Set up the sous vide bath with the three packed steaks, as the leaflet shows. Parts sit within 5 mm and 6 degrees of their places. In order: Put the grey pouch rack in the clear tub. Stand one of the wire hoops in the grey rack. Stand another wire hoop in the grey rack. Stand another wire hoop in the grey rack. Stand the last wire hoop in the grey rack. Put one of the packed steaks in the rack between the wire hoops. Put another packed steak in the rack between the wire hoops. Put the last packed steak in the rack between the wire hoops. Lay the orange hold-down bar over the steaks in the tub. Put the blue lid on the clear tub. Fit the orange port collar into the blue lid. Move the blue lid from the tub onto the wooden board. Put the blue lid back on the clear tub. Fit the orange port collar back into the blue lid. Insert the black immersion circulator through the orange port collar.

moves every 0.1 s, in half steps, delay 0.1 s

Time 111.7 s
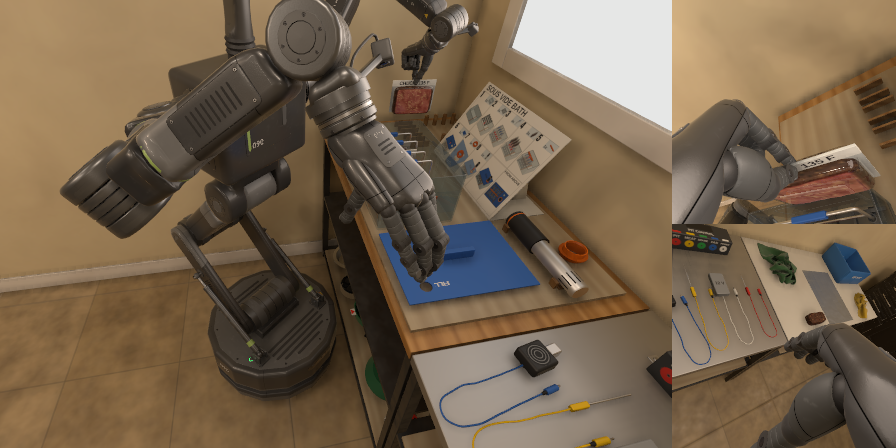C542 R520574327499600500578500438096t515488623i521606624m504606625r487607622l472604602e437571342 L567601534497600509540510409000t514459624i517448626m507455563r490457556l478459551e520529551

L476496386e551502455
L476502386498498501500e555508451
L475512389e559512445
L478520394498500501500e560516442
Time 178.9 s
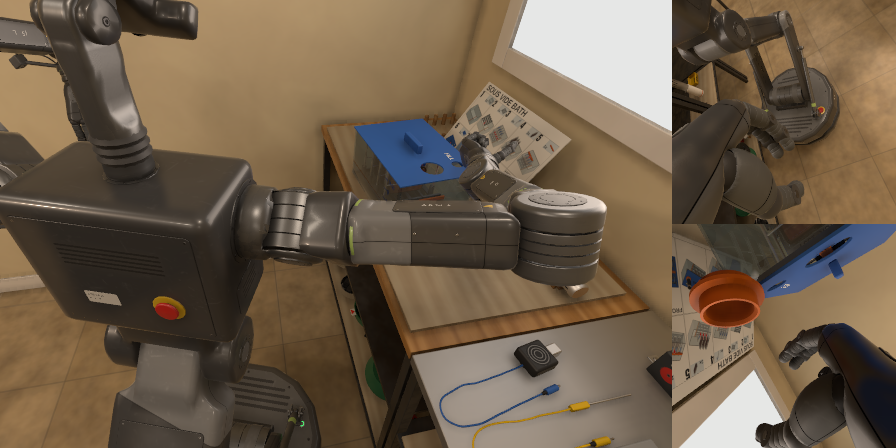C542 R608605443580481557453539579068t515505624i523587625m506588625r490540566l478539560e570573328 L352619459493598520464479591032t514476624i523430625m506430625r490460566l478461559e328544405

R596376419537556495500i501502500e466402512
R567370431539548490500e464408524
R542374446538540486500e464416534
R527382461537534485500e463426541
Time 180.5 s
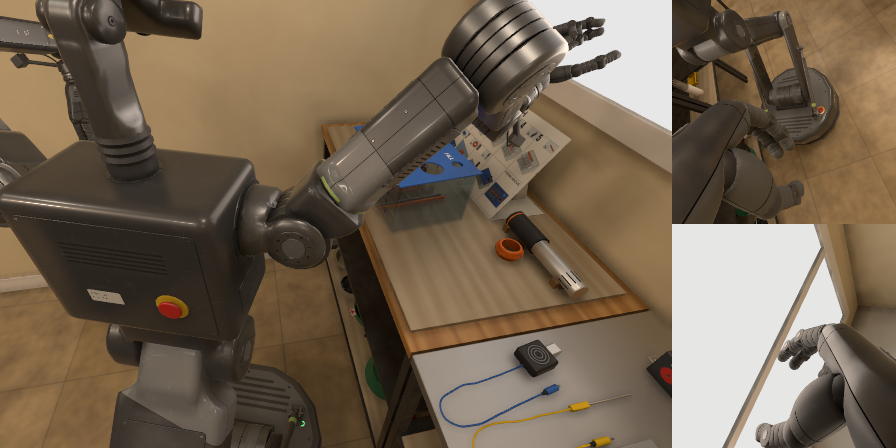C542 R622543423584449479506471596068t515505624i524588625m506588625r490540566l478539560e547530352 L352619459493598520464479591032t514476624i523430625m506430625r490460566l478461559e328544405

hold
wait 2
R497498499
R496498500
hold
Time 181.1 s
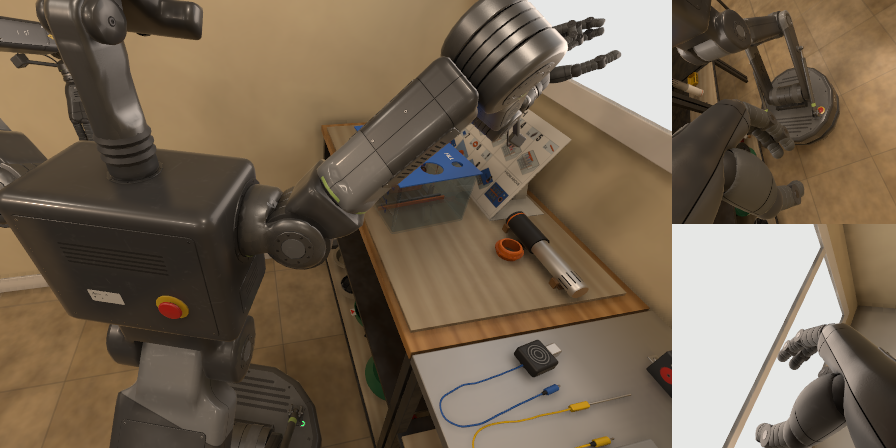C542 R622543423584449479506471596068t515505624i524588625m506588625r490540566l478539560e547529352 L352619459493598520464479591032t514476624i523430625m506430625r490460566l478461559e328544405

hold
hold
R500506500502500506500t500495500i499505500m500505500
R499512498505500511500t500493500i499507500m500507500e515512485
R499522498508502518500e525524472
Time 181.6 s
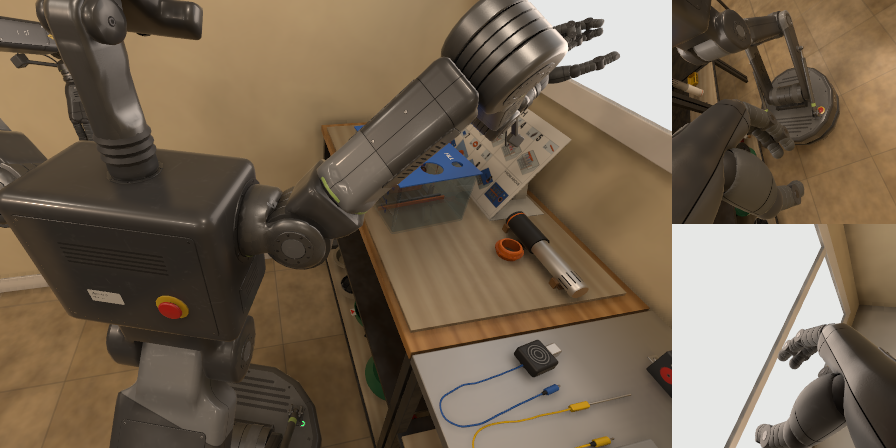C542 R622544423585451479507470595073t515503624i524591625m506591625r490540566l478539560e547529352 L352619459493598520464479591032t514476624i523430625m506430625r490460566l478461559e328544405

R499530498511502526500i500503500e531532465
R499534498512502530500e532536467
R499534498512502530500e524526475
R499534498513502531500
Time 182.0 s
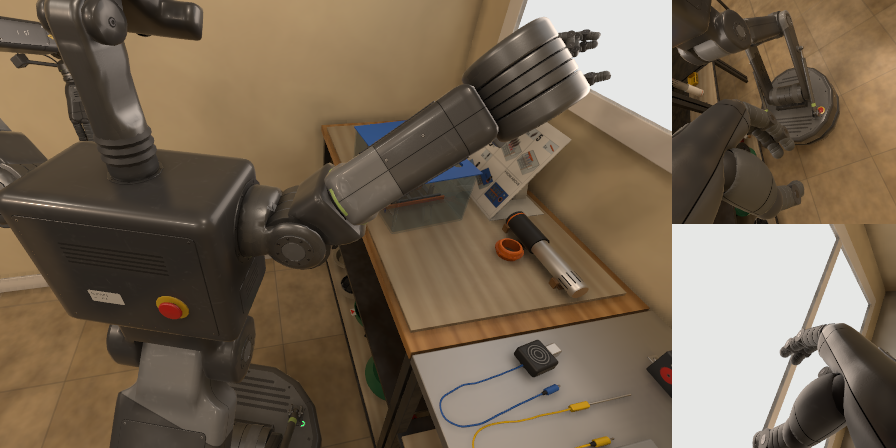C542 R622550423591469474514465593082t515498624i523595625m506595625r490540566l478539560e553535346 L352619459493598520464479591032t514476624i523430625m506430625r490460566l478461559e328544405

R499534498513502531500
R501534497511502532500
R501534497510502530500
R501534497512502530500
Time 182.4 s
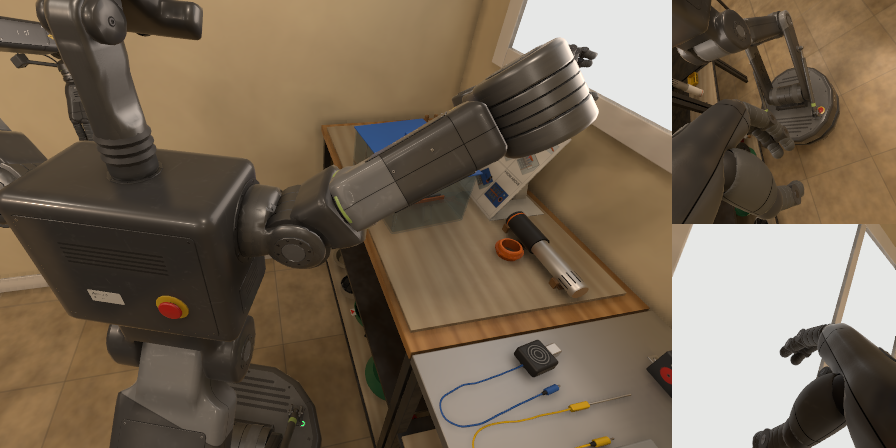C542 R622559422595492471524462589082t515498624i523596625m506595625r490540566l478539560e556539343 L352619459493598520464479591032t514476624i523430625m506430625r490460566l478461559e328544405

R501534497513502531500e508510492
R503536497513502531500e506508493
R501534497511502532500e508510492
R501534497511504532500
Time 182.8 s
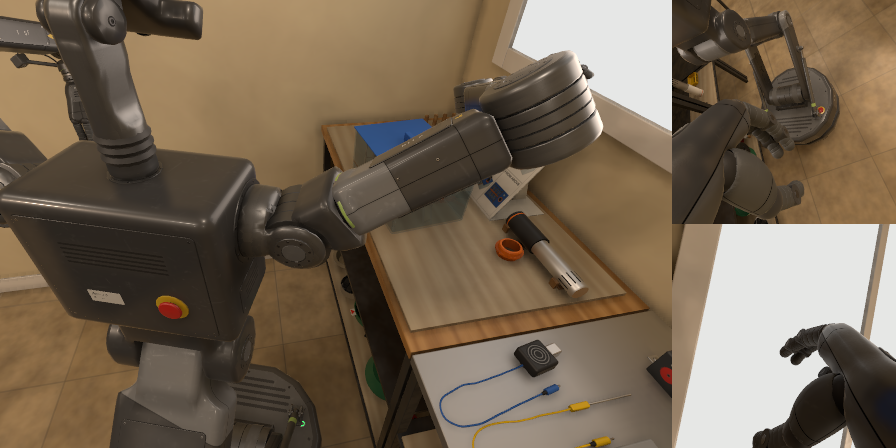C542 R623567421594515470533460586082t515498624i523596625m506595625r490540566l478539560e558541341 L352619459493598520464479591032t514476624i523430625m506430625r490460566l478461559e328544405

R503534497513504531500
R503534497512502530500
R503534497512502530500
R502534495513502531500
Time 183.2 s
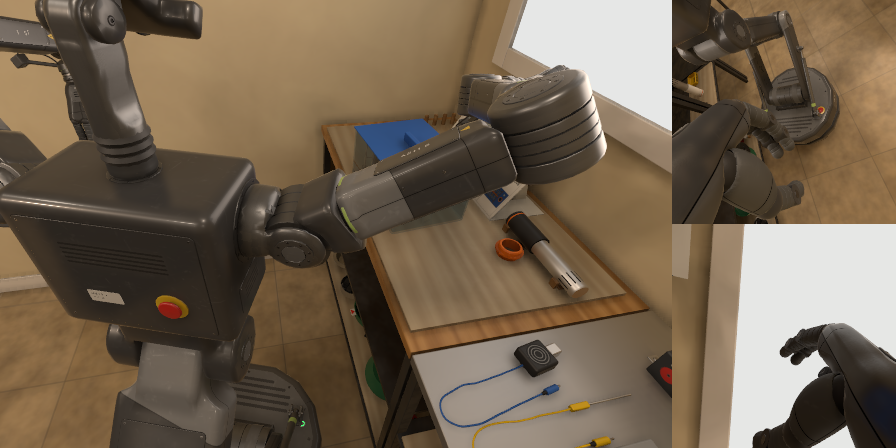C542 R623575421588537471543462582082t515498624i523596625m506595625r490540566l478539560e560544339 L352619459493598520464479591032t514476624i523430625m506430625r490460566l478461559e328544405

R505536496513502531500
R505536496511502532500e507516491
R505536496510502530500
R503534497512502530500
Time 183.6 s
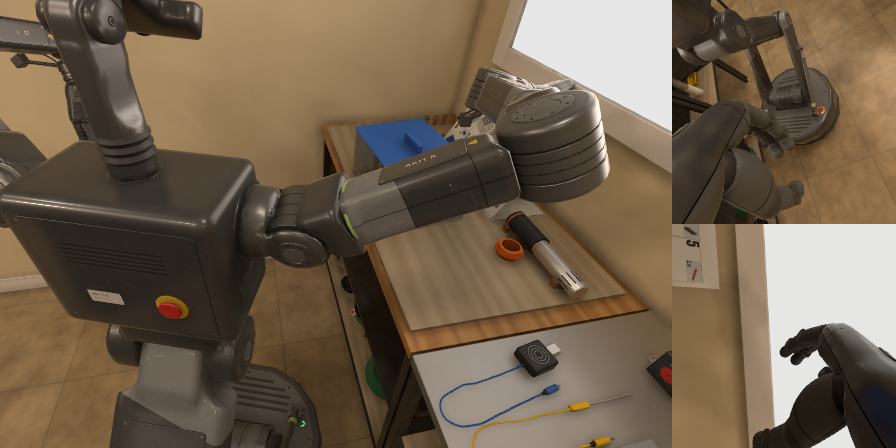C542 R624584420577558473553466578082t515498624i523596625m506595625r490540566l478539560e562548337 L352619459493598520464479591032t514476624i523430625m506430625r490460566l478461559e328544405

R503534497513502531500
R505536496511502532500
R505536496510502530500
R505536496513504531500
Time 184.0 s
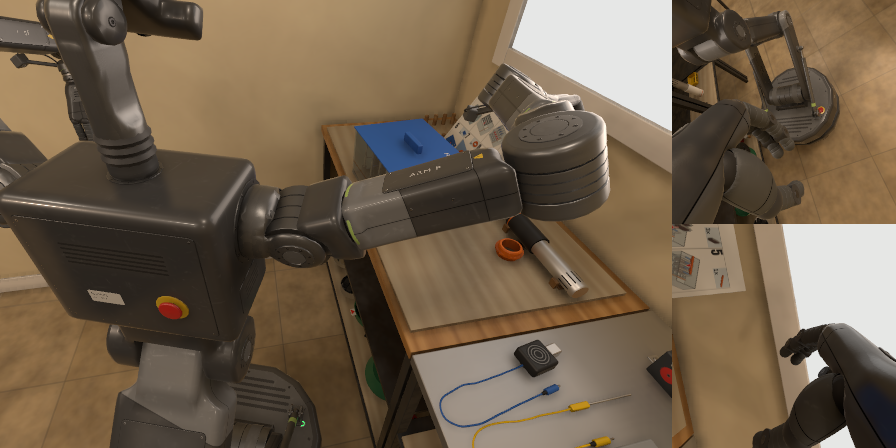C542 R624592419562576478561472574082t515498624i523596625m506595625r490540566l478539560e564553335 L352619459493598520464479591032t514476624i523430625m506430625r490460566l478461559e328544405

R507536495513504531500
R506538493512502530500
R506538493512502530500
R505536496511502532500
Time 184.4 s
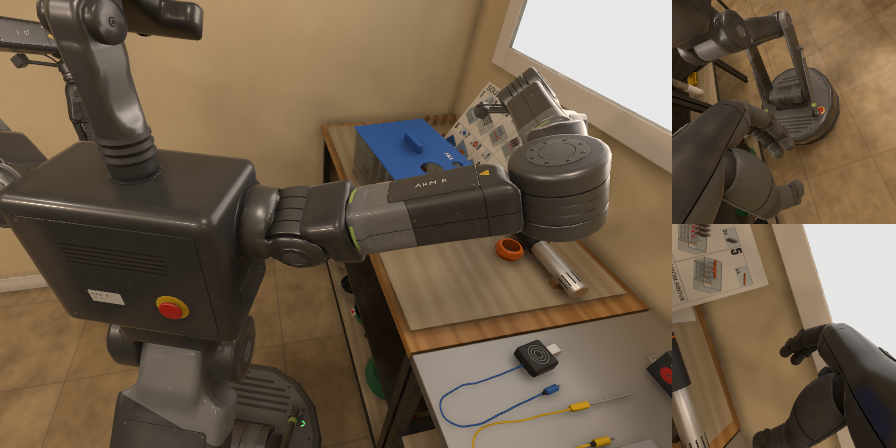C542 R625601418544589484567480571082t515498624i523596625m506595625r490540566l478539560e567559333 L352619459493598520464479591032t514476624i523430625m506430625r490460566l478461559e328544405

R505536496511502532500
R505538496513502531500
R505542496513502531500
R506550498510498530500
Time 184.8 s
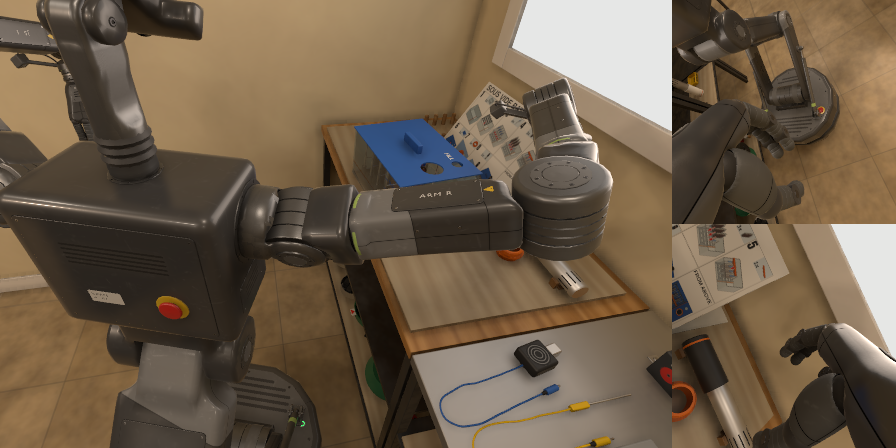C542 R626609418522597492572489569082t515498624i523596625m506595625r490540566l478539560e569565332 L352619459493598520464479591032t514476624i523430625m506430625r490460566l478461559e328544405

R506564500510494528500
R506584504508486525500
R506596508506476519500
R504602514503470512500
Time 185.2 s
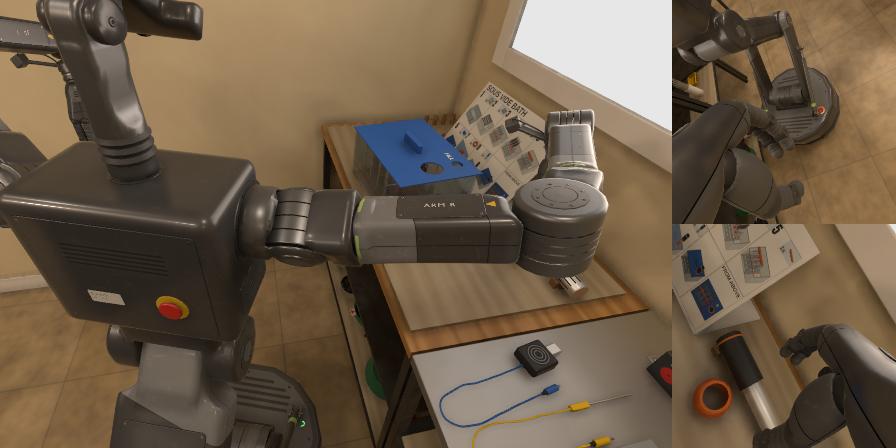C542 R626624418504600499568499573082t515498624i523596625m506595625r490540566l478539560e571572332 L352619459493598520464479591032t514476624i523430625m506430625r490460566l478461559e328544405

R502602514502468504500
R500600515500468500500
R500596515500466500500
R500592515500468500500
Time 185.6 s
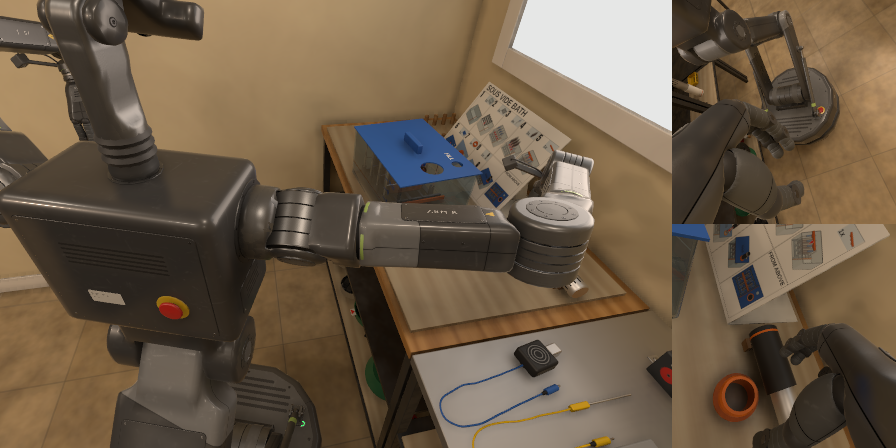C542 R627645421500600500550500586082t515498624i523596625m506595625r490540566l478539560e573582335 L352619459493598520464479591032t514476624i523430625m506430625r490460566l478461559e328544405

R501584513502470499500
R499566509501476497500
R500542506499484498500
R499520503
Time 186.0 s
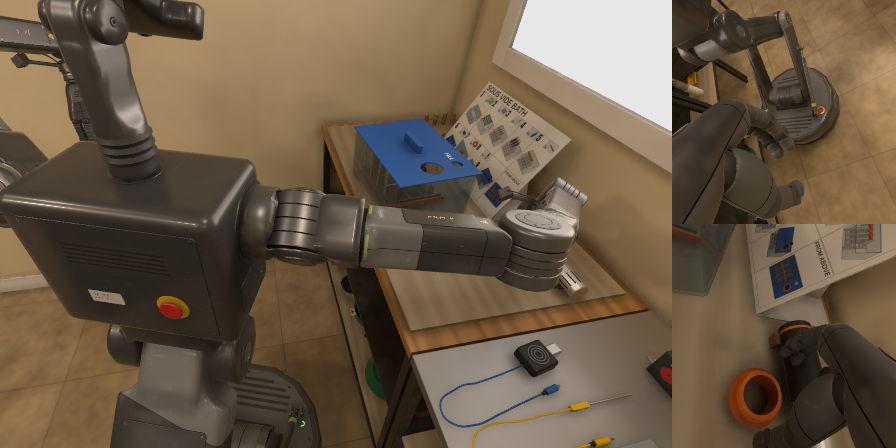C542 R627661424500600500533500594082t515498624i523596625m506595625r490540566l478539560e574591341 L352619459493598520464479591032t514476624i523430625m506430625r490460566l478461559e328544405

hold
hold
hold
hold
R499512503500498500500
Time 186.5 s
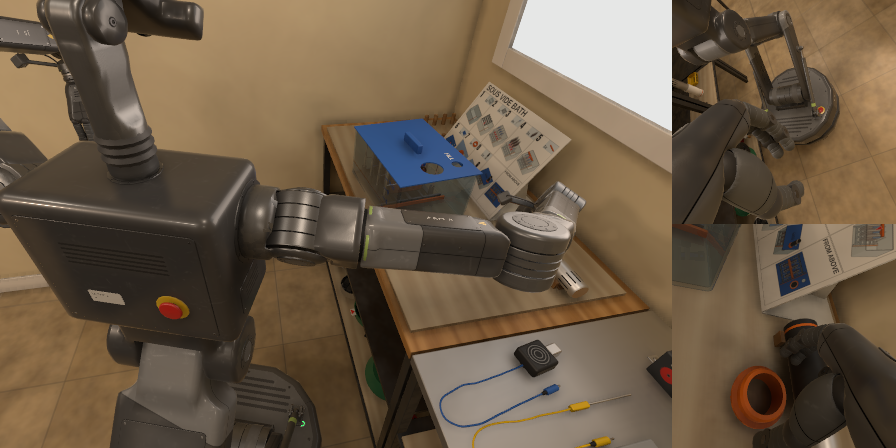C542 R627662424500600500532500595082t515498624i523596625m506595625r490540566l478539560e575594343 L352619459493598520464479591032t514476624i523430625m506430625r490460566l478461559e328544405

R498526505
R497534503
R499532503
R498530501
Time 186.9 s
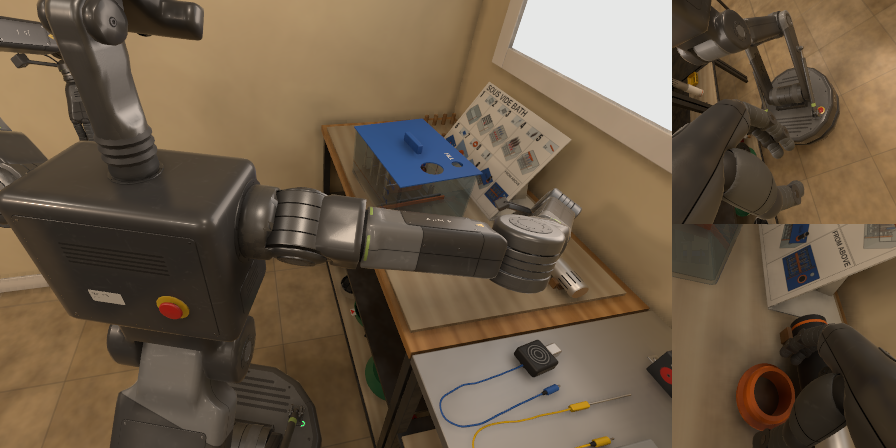C542 R628668424500600500531500595082t515498624i523596625m506595625r490540566l478539560e575596344 L352619459493598520464479591032t514476624i523430625m506430625r490460566l478461559e328544405

R497526499
R497514499
hold
R498498501
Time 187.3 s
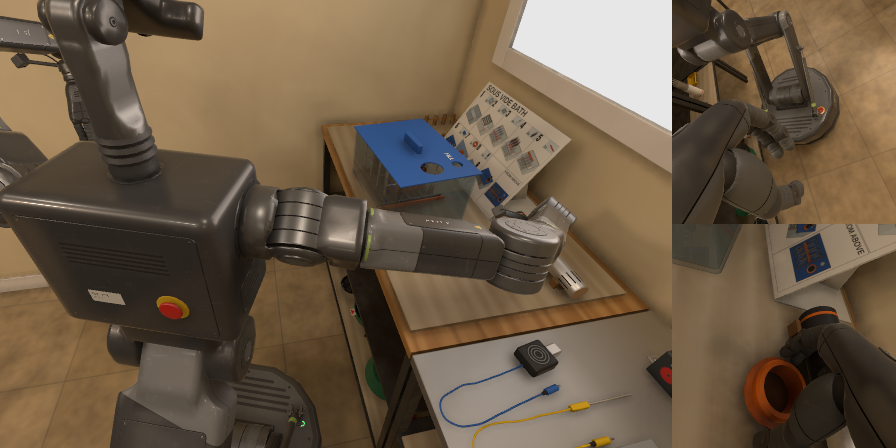C542 R627672424500600500531500595082t515498624i523596625m506595625r490540566l478539560e574599345 L352619459493598520464479591032t514476624i523430625m506430625r490460566l478461559e328544405

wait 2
Rt500506500i500495500m500495500
hold
Rm500495500
Rt500505500i500495500m500495500
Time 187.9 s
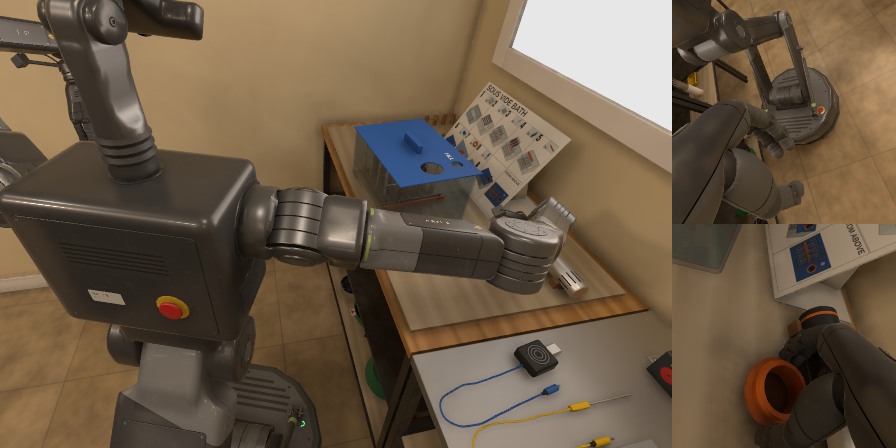C542 R627672424500600500531500595073t515503624i523591625m506591625r490540566l478539560e574599345 L352619459493598520464479591032t514476624i523430625m506430625r490460566l478461559e328544405

Rt500505500i500495500m500495500
Rt500501500m500499500
Rt500505500i500499500m500499500r500500499
Rt500511500i500497500m500496499r500500497l501500498
Rt501517500i500494500m500493499
Rr500500497l501500497
Rt501516499i499492500m500491499r500500497
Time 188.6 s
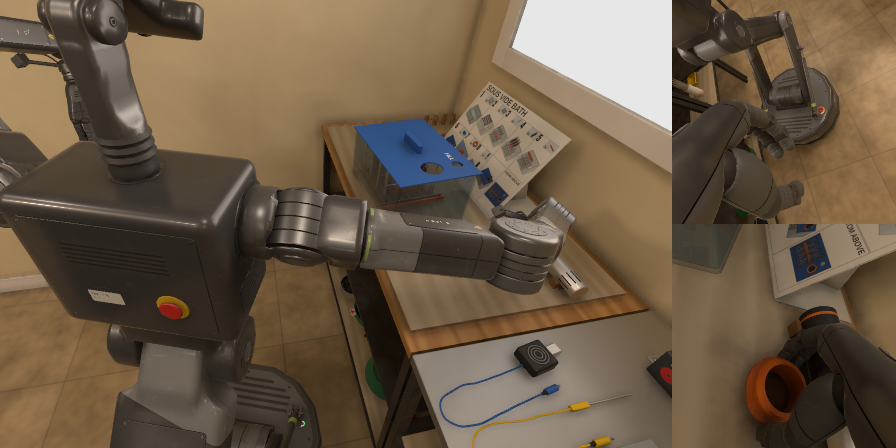C542 R627673424500600500531500595068t515506624i524589625m506589625r491540564l479539558e574599345 L352619459493598520464479591032t514476624i523430625m506430625r490460566l478461559e328544405

Rl500500497
Rr499500497
hold
R498490501r500500497l500501498
R498476501
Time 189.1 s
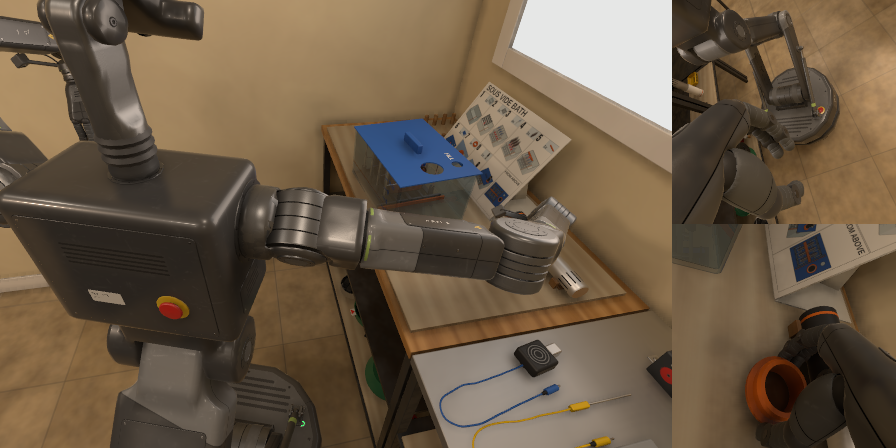C542 R627673424500600500531500595068t515506624i524589625m506588625r490540560l479539555e574599345 L352619459493598520464479591032t514476624i523430625m506430625r490460566l478461559e328544405

R498460501
R497448499r500501498l500501498
R499442498
R497442499
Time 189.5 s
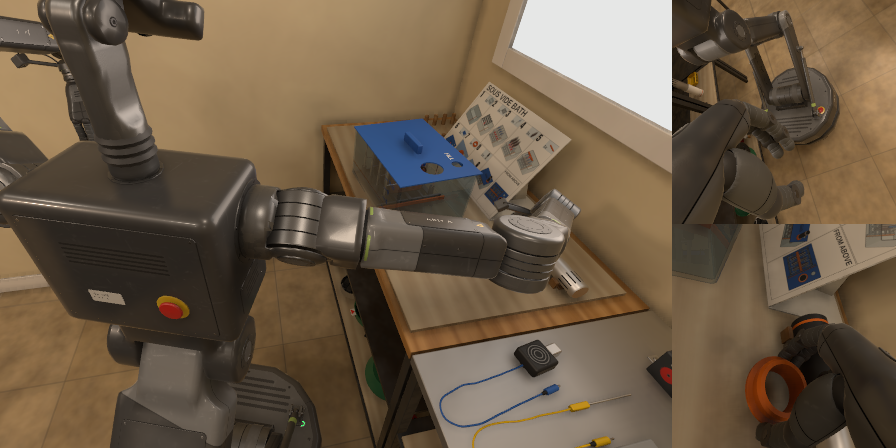C542 R627666424500600500531500595068t515506624i524589625m506588625r490540558l479540553e575596344 L352619459493598520464479591032t514476624i523430625m506430625r490460566l478461559e328544405

R498448501r499501499l500501499
R498460501
R498472501
Rr500502499
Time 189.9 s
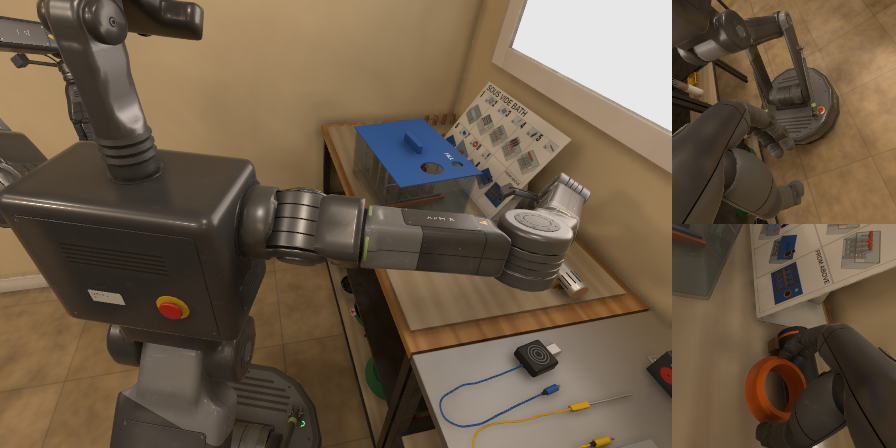C542 R627657424500600500531500595068t515506624i524589625m506588625r490542556l478542551e575592342 L352619459493598520464479591032t514476624i523430625m506430625r490460566l478461559e328544405

hold
hold
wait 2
R493478499
R486454497
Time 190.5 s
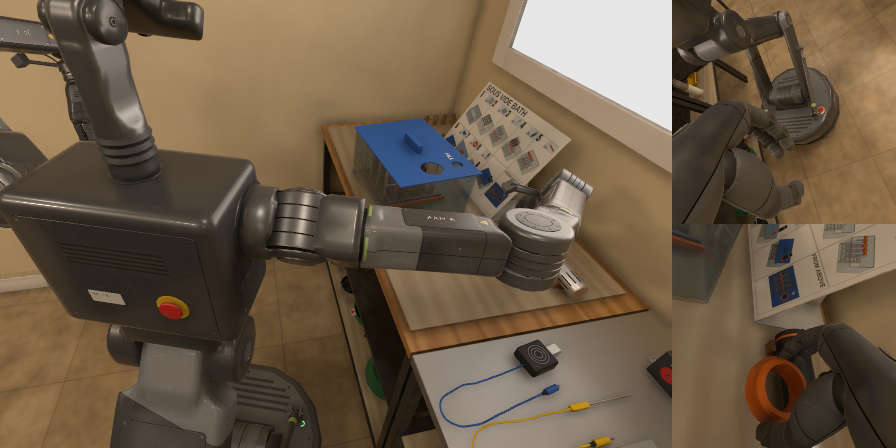C542 R627655424500600500531500595068t515506624i524589625m506588625r490543556l478542551e575592342 L352619459493598520464479591032t514476624i523430625m506430625r490460566l478461559e328544405

R475424497
R465408495
R451400492
R440402490
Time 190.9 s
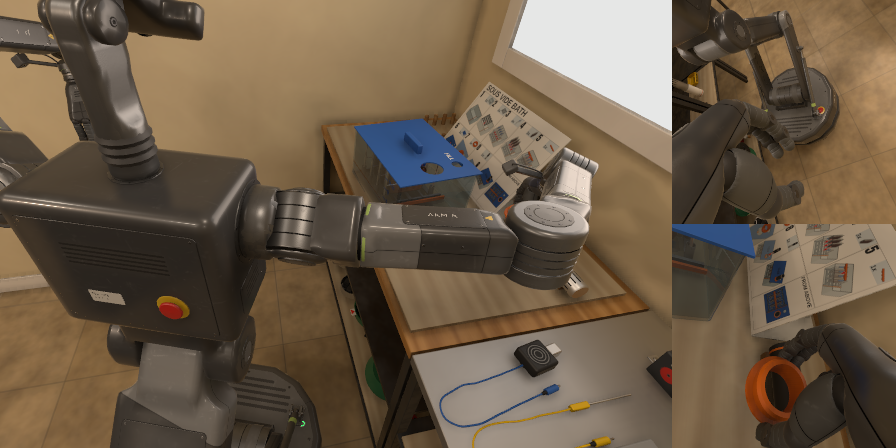C542 R622640424500600500531500595068t515506624i524589625m506588625r490543556l478542551e574585337 L352619459493598520464479591032t514476624i523430625m506430625r490460566l478461559e328544405

R424410488
R415418488e474430454
R408426486501502502500e469426457
R406430487e469436461
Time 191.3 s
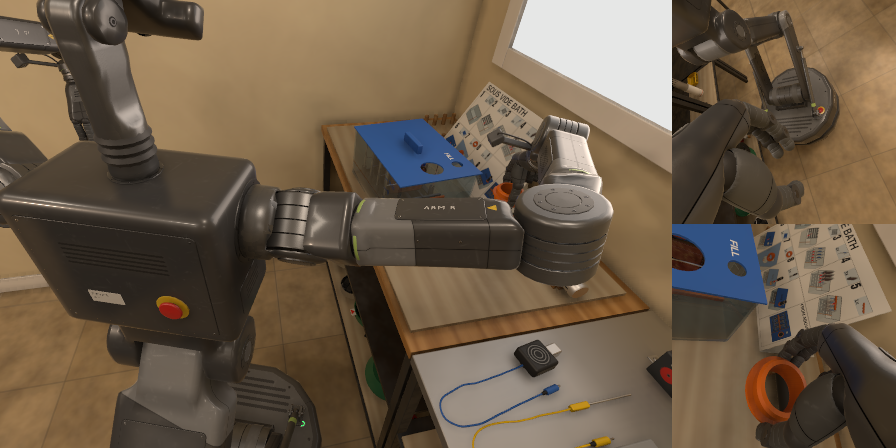C542 R607623421501600500531500595068t515506624i524589625m506588625r490543556l478542551e570572328 L352619459493598520464479591032t514476624i523430625m506430625r490460566l478461559e328544405

R408434488
R417440489
R436454492t499516499
R455468495
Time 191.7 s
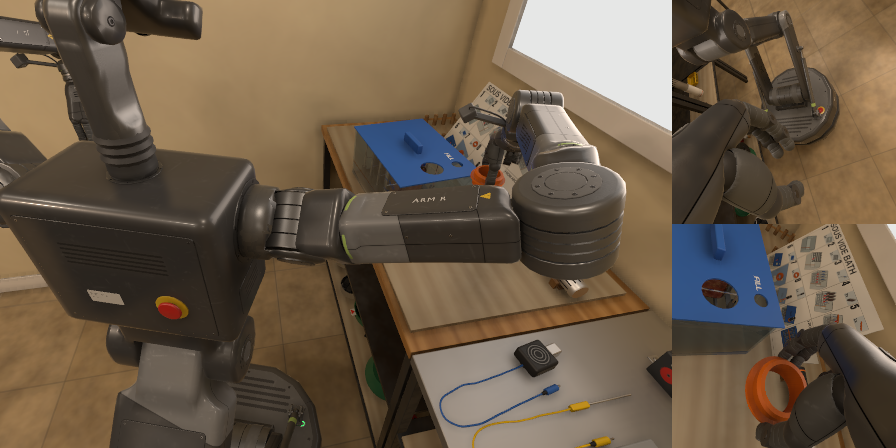C542 R590610419500600501532499595068t515506624i524588625m506588625r490543556l478542551e564560321 L352619459493598520464479591032t514476624i523430625m506430625r490460566l478461559e328544405

R477484497498500501500
hold
hold
R501498502
